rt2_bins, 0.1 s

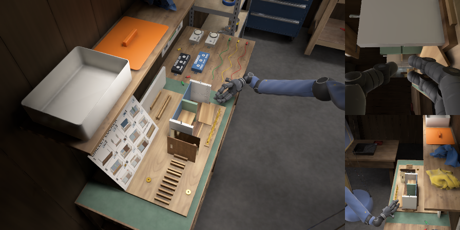R 854 -593 115, 46 89 -2, -8 2 -100, 17, tips 0 -20 177, 15 19 178, -15 20 178. Base. Camera 615 493 1332, 28 -54 -79, -89 -45 -1

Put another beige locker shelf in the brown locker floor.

0 126 129 128 133 136 120 228 128 128 128 128 128 128 128 128 128 128 128 128
